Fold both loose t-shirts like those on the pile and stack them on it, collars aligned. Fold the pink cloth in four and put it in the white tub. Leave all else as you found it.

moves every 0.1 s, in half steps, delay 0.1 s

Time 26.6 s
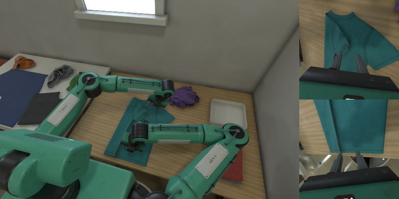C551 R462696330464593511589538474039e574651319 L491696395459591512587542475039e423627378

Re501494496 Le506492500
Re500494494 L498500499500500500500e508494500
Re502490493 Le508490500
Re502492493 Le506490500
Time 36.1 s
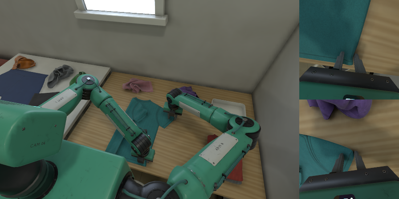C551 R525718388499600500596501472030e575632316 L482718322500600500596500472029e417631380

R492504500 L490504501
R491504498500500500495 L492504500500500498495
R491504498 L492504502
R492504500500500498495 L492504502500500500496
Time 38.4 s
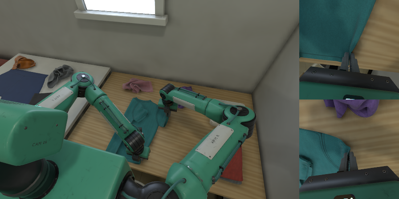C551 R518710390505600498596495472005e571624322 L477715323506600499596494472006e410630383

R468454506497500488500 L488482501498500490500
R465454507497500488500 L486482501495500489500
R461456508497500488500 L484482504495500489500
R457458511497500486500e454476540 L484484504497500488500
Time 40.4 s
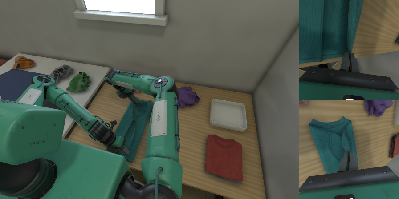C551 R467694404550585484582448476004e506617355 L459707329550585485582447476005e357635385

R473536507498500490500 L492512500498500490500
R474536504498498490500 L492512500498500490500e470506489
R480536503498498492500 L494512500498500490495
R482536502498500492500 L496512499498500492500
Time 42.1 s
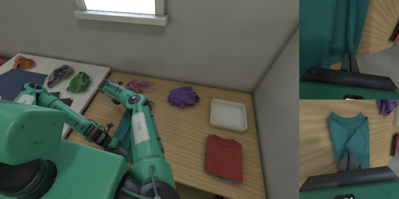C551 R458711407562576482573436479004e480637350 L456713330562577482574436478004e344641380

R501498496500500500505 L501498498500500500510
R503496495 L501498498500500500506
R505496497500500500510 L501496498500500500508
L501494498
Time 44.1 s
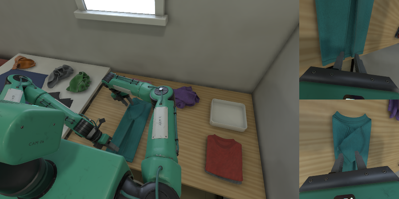C551 R458700405536593491592463490034e507628353 L442708334555582483575443466036e335627379

R520476474499484521504 L472468511518520514500e511432512
R524474471500484523500 L470466514516520515500e497444503
R525472469498482523500 L470462514516520515500e487456497
R520478474498488517500 L478470510513514511500
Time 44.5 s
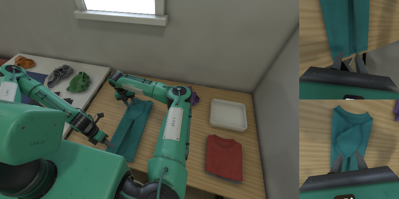C551 R462695400522598495598479503038e523627351 L436701338544589486573456449036e336614381

L490486502505506505503
hold
L502500500500500500500
R501498498
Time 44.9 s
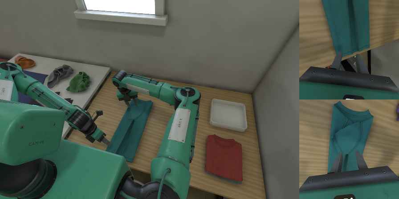C551 R464693398516599495598484507038e531626348 L433698339541591488572460444039e335610380

hold
hold
hold
hold
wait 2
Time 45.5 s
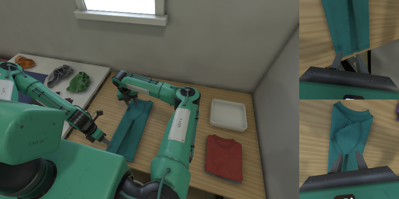C551 R464693397517598495598484506038e531626348 L434698339541591488572460444039e335610381

R502500500
hold
hold
R502498493500498502500 L500498498502502500500
R516498473501488504500 L496498499506512500500
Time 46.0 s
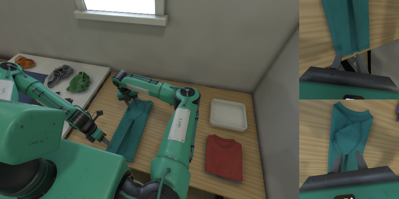C551 R464693398516598495598484507038e531626348 L434698339541591488572460444039e335610381

R531498451504478507500 L492498500511522503500e502496500
R537498441504474509500e571498470 L494498500511526503500e497502497
R534498440502474510500e566496469 L492500500511528503500
R528496441502474510500 L490500502513528503500e505486503
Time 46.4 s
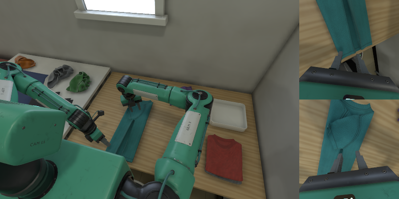C551 R470693388512599500597489522038e542626344 L432698339537592488563466430039e335609380

R527500442502474508500 L492500502514528505500e505500503
R525500444502472508500 L494498500514528505500e500508502
R521498445502474510500 L496498499511526503500
R517498444502474510500 L496498499511526503500
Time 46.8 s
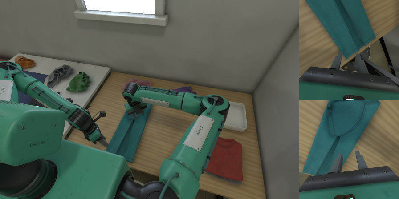C551 R475693376505600504591494541038e554626336 L430698340533594490547475416039e335609381

R515500445502474510500 L496500499513528503500
R512500448502474510500 L496500499513528503500
R508498449502474510500 L496498499511526503500e513498503
R504498450502474508500 L498498499511526503500e507508502
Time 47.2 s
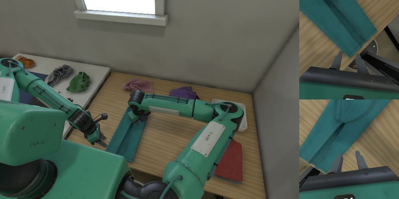C551 R477693365497600506582499558038e564627329 L429698340529595492529484406039e339606382

R500498451504474507500 L498498499513528503500
R496498450504474509500 L498500499513528503500
R494498450502474510500 L500500498511526503500
R490502453503476505500 L501500496509522504500
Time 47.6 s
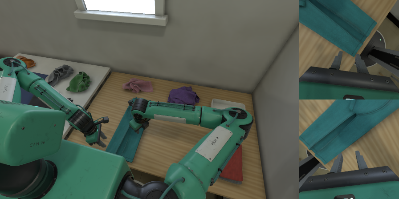C551 R477693354489599508569502573038e570628322 L429698340526597496510493401039e341606383

R486504454504478501500e501500498 L501500496509518504500
R484506453504480499500 L499504494507516502500
R482510455504482499500 L500506492505514503500
R480514453504482499500 L502508491505514503500
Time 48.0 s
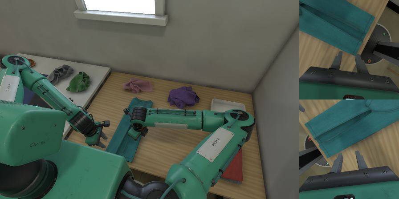C551 R474694345487599509556500583038e571629321 L429699339523597498496498400039e346605385

R480518453504480499500 L503510489507514502500
R476520454504480499500 L503512487506514500500
R474522455504482499500 L504512484504516501500
R471522458504482499500 L504514484505516503500
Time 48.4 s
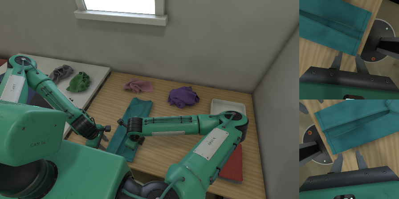C551 R469698335486599510544497590038e569633322 L430701337521598499486503401039e351606386

R469524458504480499500 L506514484507514502500
R464526457504480499500 L506514482507514502500
R465526461504482499500e464526521 L506514482505514503500
R477514475e481512515 L503510489
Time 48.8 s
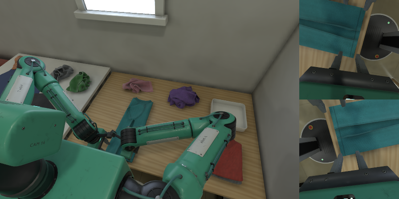C551 R462704326486598511530494595038e562639326 L431705334519598501474506404039e358609388

R491504490502496501500
L500498498
R501498498500500500500
hold
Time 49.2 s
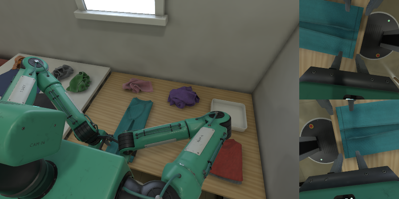C551 R460705325485598512527493596038e559641328 L431705333519598502472507404039e361610389

hold
hold
L498500499
hold
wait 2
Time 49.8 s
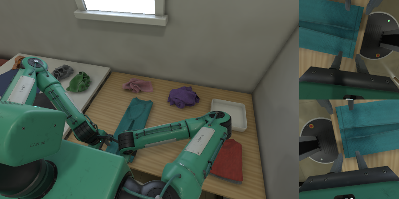C551 R460705325485598512527493596038e559641328 L431706333519598501473507404039e360610388

R499512496e502502500 L501510498e493522498
R497526495e499516494 L501522496e485548498
R497530495 L500528494e489546497
R497526497 L501526496e497534497
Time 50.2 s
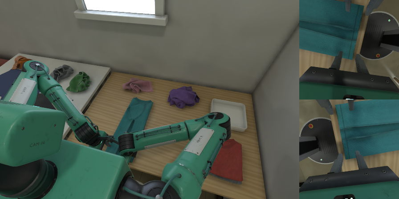C551 R460709324485598511527493596038e559642328 L431709333519598501473507404039e359615388

R500522498 L501522496e503522497
R500520498 L500518498502502500500e500516498
R500516498 L500518498e493520498
R500514498 L500516500500500500500e488524495
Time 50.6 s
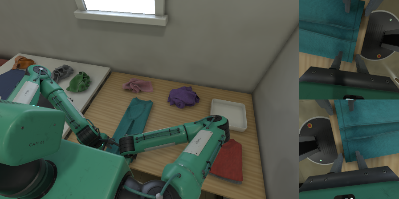C551 R460714324485598511527493596038e559645327 L431714332519598502472507404039e359621388

R500508498 L500508498
hold
hold
hold
R500500498 L500500498
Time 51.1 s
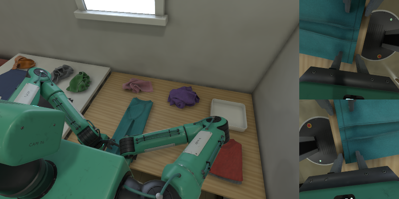C551 R460716324485598512527493596038e559647326 L431715332519598502472507404039e357624387

R500502498 L501502498
R500504498 L502504500
R500504498 L502504500
R500504498 L500504498
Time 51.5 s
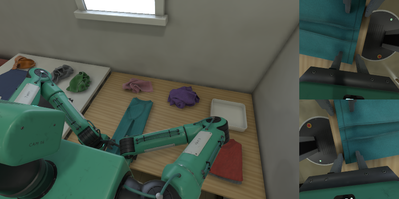C551 R460716324485598512527493596038e558647326 L431716333519598502472507404039e357625387

R498504500 L500504498
R498504500 L502504500
L502504500
R500504498 L501504498
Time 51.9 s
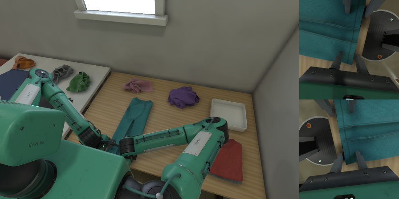C551 R459717324485598512527493596038e558648326 L432717333519598502472507404039e358626387

hold
R500504500498500500495 L500504500500500500495
R500504502 L500504502
R501504504500500500495 L501502504500500500494
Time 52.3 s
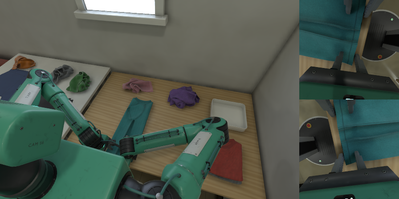C551 R459717324485598511527493596033e558648326 L432717333519598502472507404034e358626387

R501502506 L501502506
R503504503500500500495 L501504504498500500495
R503504505 L501504506
R503504503498502500495 L501504504500500500495
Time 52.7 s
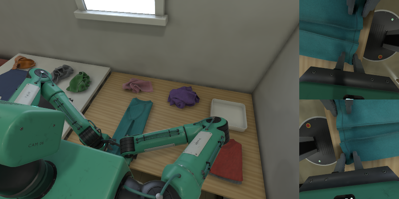C551 R460717325485598512527493596023e558647326 L432717334519598502472507404024e358625387

R501504506 L501504504
R501504504500500500495 L501504504500500500495
R501504506 L501504506
R503504505500500500493 L501504506498500500493
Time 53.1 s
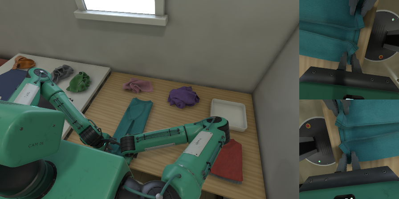C551 R460717326485598512527493596014e559647326 L432717335519598502472508404014e357625387

R504504509500500500493 L502502508498500500493
R503504505 L501504506
L501504504
hold
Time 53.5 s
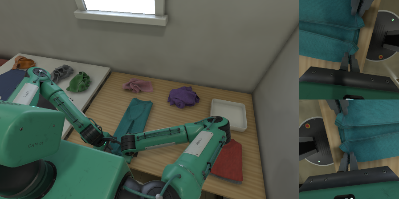C551 R460717328485598512527493596006e559646326 L433717336519598501472507404007e357624387

R502504501500502500490
hold
hold
R502504500500500498500
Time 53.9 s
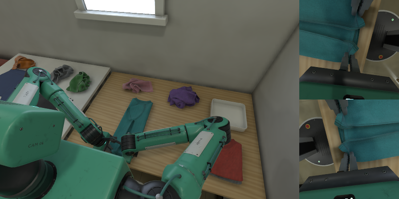C551 R460717328484598512528493596004e560646326 L433717336519598501472507404007e357623387

R502494501498500499500 L501494504
R504478507 L502476508498498500500
R505462511496500501500 L502462510
R505456511496500501500 L502456510496500501500
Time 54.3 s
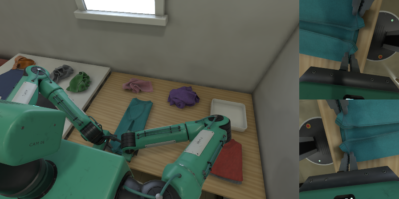C551 R461714329485598510527494596004e560644326 L433714338519598501473506404007e356621387

R503454514496500501500 L503456512
R504456516496500501500 L506456515496500501500
R507456519494500501500 L505456519495500503500
R507456521494500501500 L508454523495500503500e495446497
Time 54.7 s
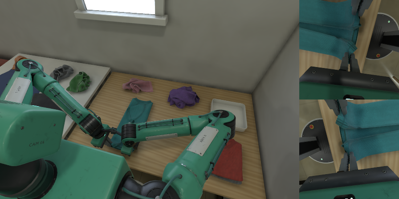C551 R462704333484598507527498596004e562638327 L434705341518598498472503404007e354612387

R508454525494500501500 L508454525494500501500e492448494
R509454527494500501500 L508456525494500501500e486456493
R508454531494500501500 L509456529494500501500e490456492
R508456533494500501500 L510456532494500501500e487462491
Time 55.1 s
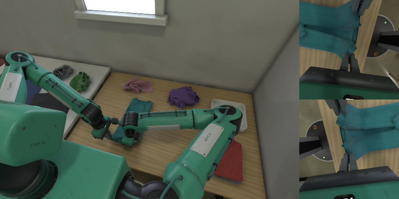C551 R464695338482598503527502596004e564630327 L436695347517598493472498404007e352602386

R511458536494500501500 L511458536494500501500
R512460538494500501500e510470498 L512460540493500504500
R513462542494500501500e506472499 L513462542493500504500
R516464546492500502500e504476499 L513464544494500501500
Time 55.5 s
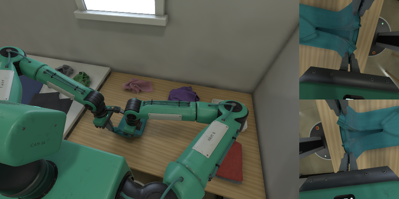C551 R466686347481598498527507596004e566624327 L439686355515598488472493404007e350594384

R516468547492500502500 L514466546494500501500
R514470548492500502500 L516470547492500502500
R515474550492500502500 L517474549492500502500
R516478554494500501500 L517478551492500502500
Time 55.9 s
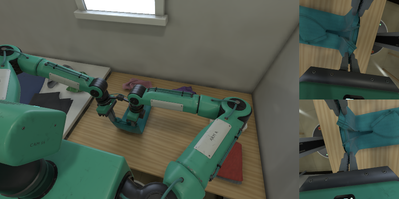C551 R470679358480598492527513595004e567619327 L442679366514598483472487405007e349592384

R516482556494500501500 L516482554494500501500e516502504
R516486554492500502500 L516486554494500501500e518502506
R516490554492502502500 L518490555494500501500
R516494556494500501500 L518494555493500504500
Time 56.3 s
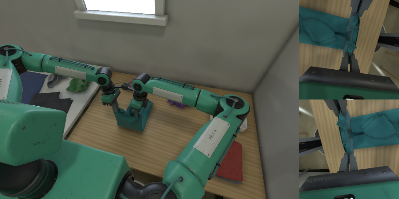C551 R473676370478597487527519594004e565618329 L446676378512597478473482406007e351592384

R516498556494500501500 L518498555493500504500
R516504554492500502500e478504518 L518504553494500501500
R515508552492500502500e476506518 L517508551494500501500
R515512552494500501500e474510519 L515512550494500501500
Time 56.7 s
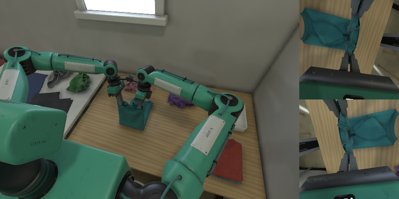C551 R477676382477595481527525593004e561619332 L449676391510596472473476407007e356596386

R517516549494500501500e474510519 L516516547494500501500
R516522546494500501500 L516520547494500501500
R513524544494500501500 L515522544492500502500e544528510
R513526542494502501500 L515524542494500501500e543522508
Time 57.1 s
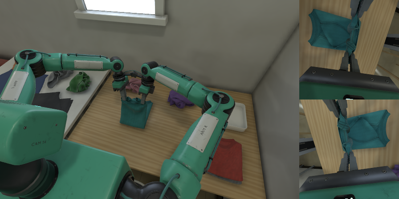C551 R481680393475594476526530592004e556621336 L453680402509594467473470408007e363601388

R512528540494502501500 L512528540494500501500
R511532536494500501500 L512532538494500501500
R508534533494500501500 L511534534494500501500
R508534531494500501500 L510534531496498501500
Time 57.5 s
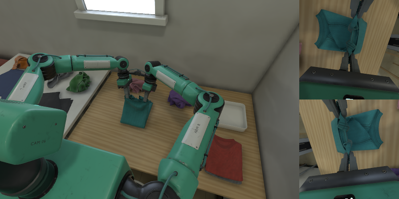C551 R483687402474592471526535590004e549625340 L456687410507592462474465410007e372607390

R509536529494500501500 L509536527497500503500
R508538525496500501500 L508538523497500503500
R508536523496500501500 L507538521496500501500
R505538519496500501500 L507538521496500501500e547534496
